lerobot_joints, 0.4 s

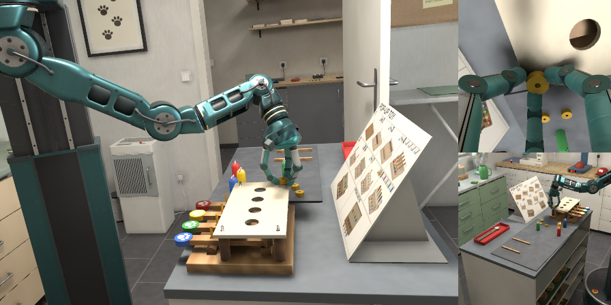R joints -88 50 57 -37 -91 -114, 164 568 110, -1 1 -100, -96 -29 0, 22, tips 0 -20 153, 18 11 152, -14 8 151. Torso joints 679. Base. Camera 1018 177 466, -92 27 -28, 30 95 -10
{"j1.pos": -88.0, "j2.pos": 49.7, "j3.pos": 57.2, "j4.pos": -37.1, "j5.pos": -91.0, "j6.pos": -114.4, "grip.pos": 15, "thumb_x.pos": 0.0, "thumb_y.pos": -20.0, "thumb_z.pos": 153.0, "index_x.pos": 18.3, "index_y.pos": 10.6, "index_z.pos": 152.0, "middle_x.pos": -14.3, "middle_y.pos": 8.3, "middle_z.pos": 151.0, "t1.pos": 678.7, "forward.pos": 0.0, "left.pos": 0.0, "turn_left.pos": 0.0}

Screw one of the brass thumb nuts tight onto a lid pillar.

{"j1.pos": -88.5, "j2.pos": 62.9, "j3.pos": 28.3, "j4.pos": -39.6, "j5.pos": -98.4, "j6.pos": -82.1, "grip.pos": 3, "thumb_x.pos": 0.0, "thumb_y.pos": -8.6, "thumb_z.pos": 147.9, "index_x.pos": 5.6, "index_y.pos": 3.3, "index_z.pos": 146.3, "middle_x.pos": -4.6, "middle_y.pos": 2.2, "middle_z.pos": 145.7, "t1.pos": 678.5, "forward.pos": 0.0, "left.pos": 0.0, "turn_left.pos": 0.0}
